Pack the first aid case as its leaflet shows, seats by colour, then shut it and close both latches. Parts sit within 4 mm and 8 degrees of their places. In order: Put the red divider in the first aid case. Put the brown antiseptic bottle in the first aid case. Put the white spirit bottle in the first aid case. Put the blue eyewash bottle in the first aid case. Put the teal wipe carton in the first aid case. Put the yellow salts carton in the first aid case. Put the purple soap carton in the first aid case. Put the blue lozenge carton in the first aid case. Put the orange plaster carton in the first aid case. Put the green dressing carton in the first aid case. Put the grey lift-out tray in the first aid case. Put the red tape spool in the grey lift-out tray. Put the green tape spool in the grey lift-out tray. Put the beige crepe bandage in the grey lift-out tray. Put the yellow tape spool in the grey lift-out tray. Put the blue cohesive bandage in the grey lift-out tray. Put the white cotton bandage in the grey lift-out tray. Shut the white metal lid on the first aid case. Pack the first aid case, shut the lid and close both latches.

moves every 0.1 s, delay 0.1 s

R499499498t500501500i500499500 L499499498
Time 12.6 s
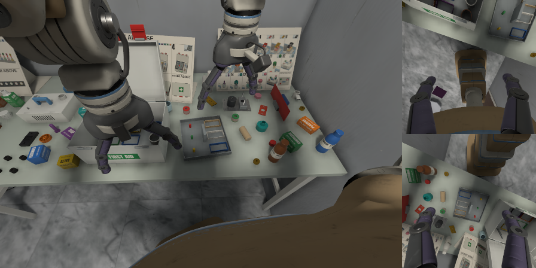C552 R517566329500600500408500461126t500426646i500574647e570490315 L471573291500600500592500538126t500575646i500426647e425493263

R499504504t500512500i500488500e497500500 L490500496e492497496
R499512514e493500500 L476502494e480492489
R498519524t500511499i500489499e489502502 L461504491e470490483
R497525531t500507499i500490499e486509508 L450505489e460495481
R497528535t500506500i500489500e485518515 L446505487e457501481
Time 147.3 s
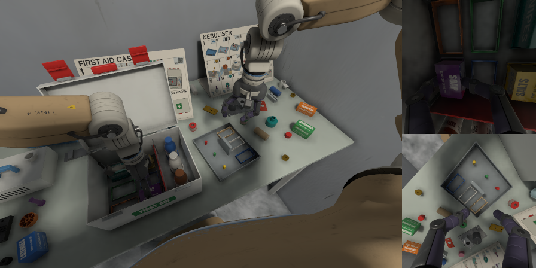C552 R535599343500600500405500530046t500493645i500556647e582510325 L457634298507598483461518590038t500493637i500438646e419536277

L501501495
L502501494
hold
hold
hold
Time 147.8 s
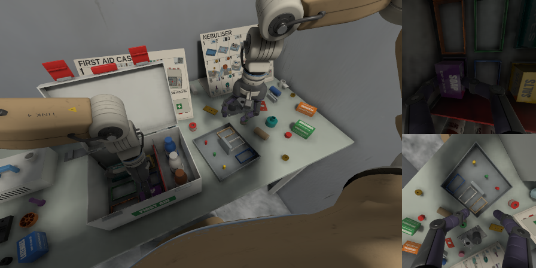C552 R535599343500600500405500530046t500493645i500556647e582510325 L458635296507598483461518590038t500493637i500438646e418537277

L499499499501500501500
L499500499
L499501499
L499502499
L499503499
L500504498
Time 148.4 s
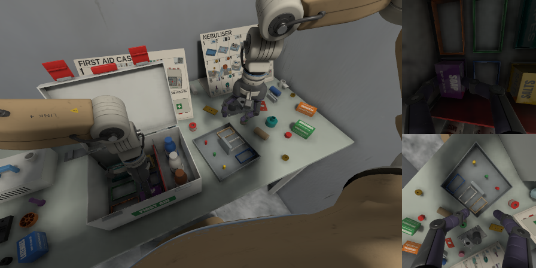C552 R535599343500600500405500530046t500493645i500556647e582510325 L457636297506598484461517590038t500493637i500438646e419538277

L500504498
L499503498
L499501499
hold
Li500505502
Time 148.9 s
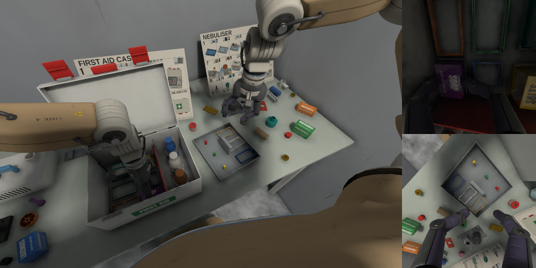C552 R535599343500600500405500530046t500493645i500556647e582510325 L457638297506598484461517590038t500493636i500438646e419539277

Li500507502
Lt500509506i500510503
Lt500512507i500514503
Lt500512507i500516503
L499500499t500512506i500516502
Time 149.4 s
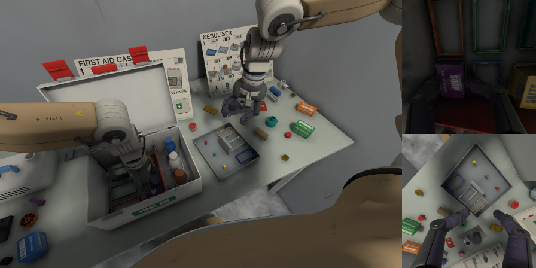C552 R535599343500600500405500530046t500493645i500556647e582510325 L458638297507598483461518590043t500501641i500441647e419539277

Lt500512505i500513501
Lt500513505i500510500
Lt500513505i500507499
Lt500512505i500505499
Li500502499
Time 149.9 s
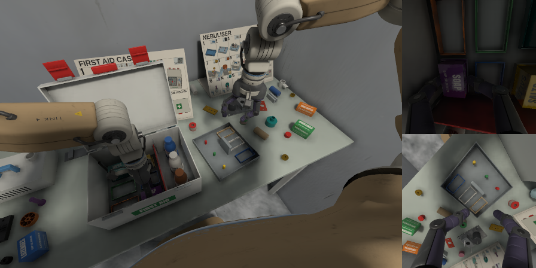C552 R535599344500600500405500530046t500493645i500556647e581510326 L458637297507598483461518590043t500503642i500443646e419539278

Li500501500
Li500499501
Lt500512505i500498501
Li500499501
Li500499501
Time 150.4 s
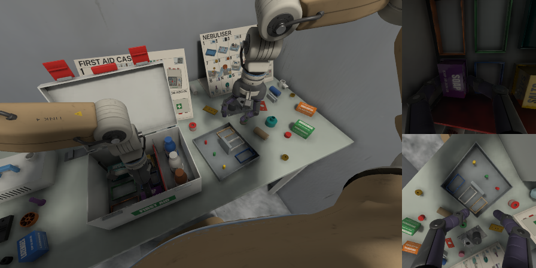C552 R535599344500600500405500530046t500493645i500556647e581510326 L458638297507598483461518590045t500502642i500440647e419539278

L498498501i500500501
L498486500i500501500
L499470499
L500456497
L501449496t500496499
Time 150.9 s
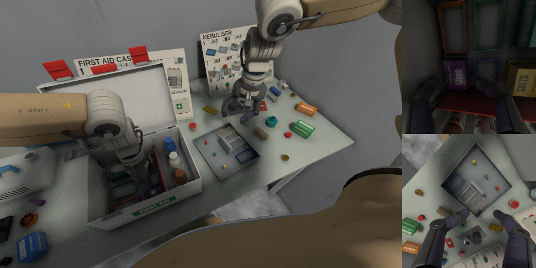C552 R535599343500600500405500530046t500493645i500556647e582510325 L458627296506599484461517591056t500514647i500441647e417531276

L500444497t500493498
L499445497500499501500
L493453494499495501500e496463488
L485461490499490502500e490466485
L477473486500486503500t500499500e480479485
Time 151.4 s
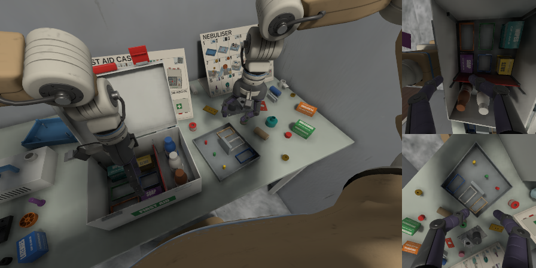C552 R535599343500600500405500530046t500493645i500556647e582510325 L455601294506599485454516587050t500507645i500441647e412512270

L472484483500483503500e475486484
L469492481500482503500e474488482
L468497481500482503500e474493482
L468499481500482503500
L469499481500482503500
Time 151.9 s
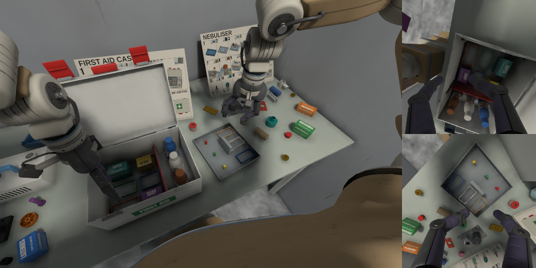C552 R535599343500600500405500530046t500493645i500556647e582510325 L439597286505599488428512568049t500507645i500441647e398507260

L468499481500482503500
L468499481500482503500
L468499481501482503500e476498475
L468499481501482503500e480493473
L468498481501482502500e481495472
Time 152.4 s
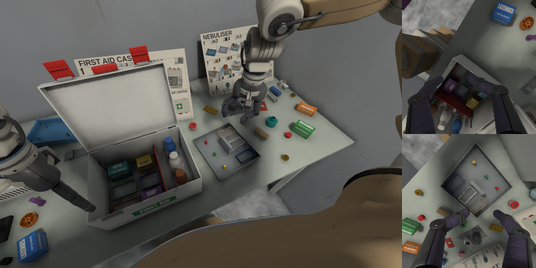C552 R535599343500600500405500530046t500493645i500556647e582510325 L422597276503600491409507541049t500507645i500441647e384507247

L469498481500482502500e481500473
L469499482500482502500
L469499482501482503500
L469499481501482503500
L469499481501482502500
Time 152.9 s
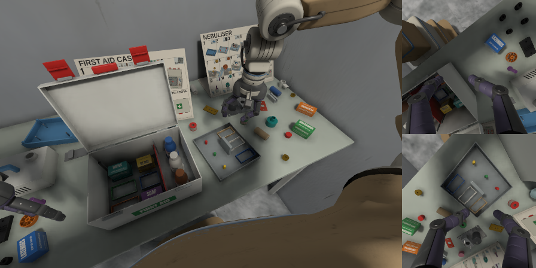C552 R535599343500600500405500530046t500493645i500556647e582510325 L406597267503600494400503508049t500507645i500441647e374509231

L468499481501482502500
L469499481501482502500
L470502482501481502500
L472507483501482503500e492511476
L476516485501482502500e494513481
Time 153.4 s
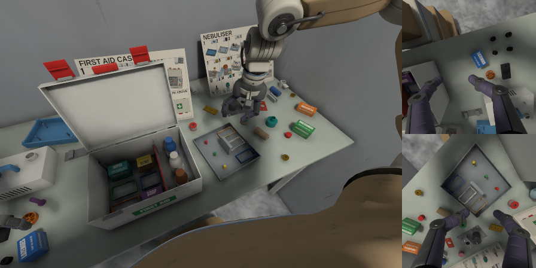C552 R535599343500600500405500530046t500493645i500556647e582510325 L389599258502600497403501474049t500507645i500441647e367516213

L482523489501482502500
L489529493501482502500
L496533497502482502500
L500534499502482502500
L501532499502483501500
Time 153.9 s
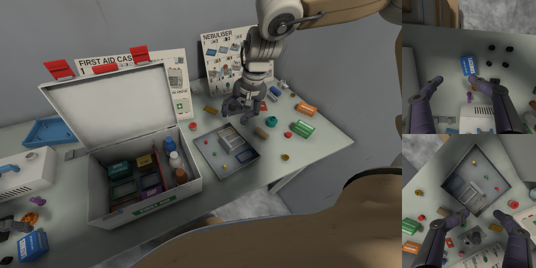C552 R535599343500600500405500530046t500493645i500556647e582510325 L383615255500600499417499444049t500507645i500441647e365524211

L501519499502489501500
L501505499
hold
hold
hold
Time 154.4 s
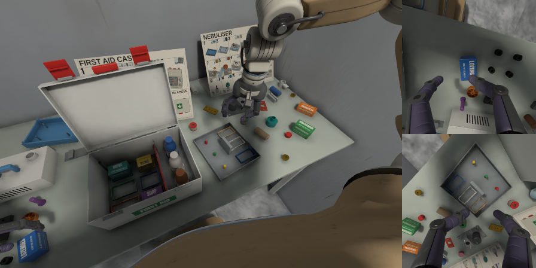C552 R535599343500600500405500530046t500493645i500556647e582510325 L383620255499600501423500436049t500507645i500441647e364527211

L501499499
L502499499
L503499499
hold
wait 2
L501508499t500530501i500520499
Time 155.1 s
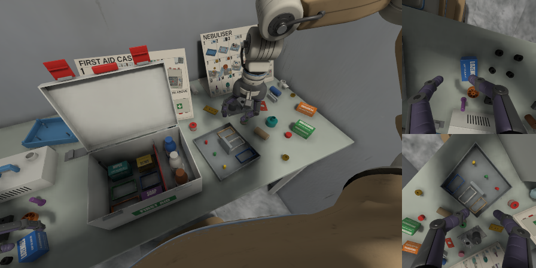C552 R535599343500600500405500530046t500493645i500556647e582510325 L384620255499600501423500436049t500507645i500441647e364527211

L500517499
L500521499500499500500t500526500e498517504
L500520499t500511499i500506500e498518503
L501517498e499513503
L501513499t500502500e500510504
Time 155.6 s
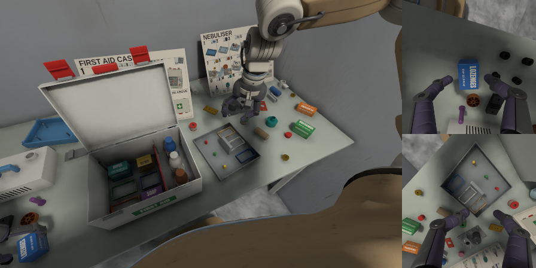C552 R535599344500600500405500530046t500493645i500556647e583510325 L384631255499600500424500435062t500539646i500461646e364534214

L501507499
hold
hold
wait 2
Lt500488500i500512500
hold
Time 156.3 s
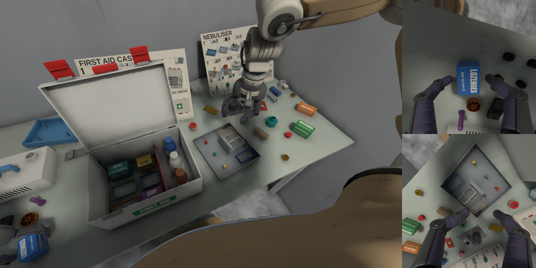C552 R535599343500600500405500530046t500493645i500556647e582510325 L384633255499600500424500435062t500539646i500461647e364535214

Lt500488500i500512500
Lt500498499i500503499
Lt500493498i500510497
Lt500488497i500518495
Lt500484495i500523493
